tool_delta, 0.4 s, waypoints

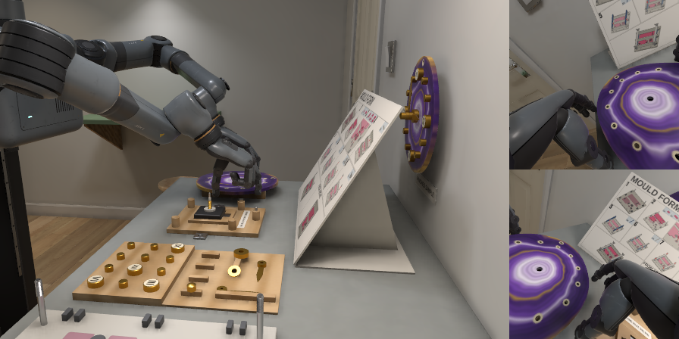R -40 289 933, 0 99 11, 100 0 0, 55, tips 17 -3 123, 28 95 125, 6 43 74, -13 40 66. L -50 302 1159, 1 99 -12, -99 -1 -15, 82, tips 17 3 123, 28 -96 125, 6 -96 125, -17 -96 121. Base. Camera 313, 0 25 97, 100 0 0

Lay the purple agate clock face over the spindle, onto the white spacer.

R499500513499500500501t500500500i500500500m500500500r500500500 L500500500500500500499t500500501i500500500m500500500r500500500 B500500500
